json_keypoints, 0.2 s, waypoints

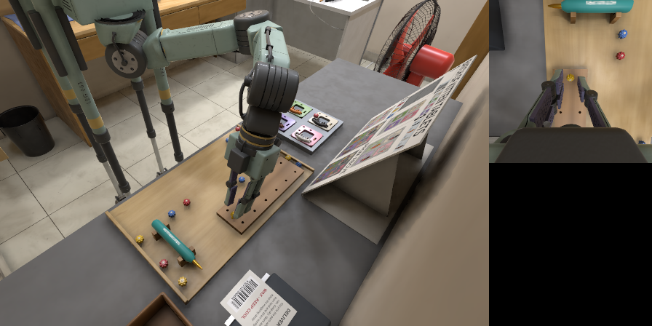R 765 -78 64, 2 -31 -95, -100 -7 0, 25. Base. Camera 996 -302 520, -48 50 -72, 70 72 3
{"arm": {"points": [762.7, -41.5, 178.6, 787.2, -76.7, 64.3, 742.5, -79.9, 64.5]}, "base": [0.0, 0.0, 0.000]}

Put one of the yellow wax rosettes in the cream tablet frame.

{"arm": {"points": [761.4, -41.6, 178.6, 785.7, -76.1, 64.3, 744.0, -80.5, 64.5]}}
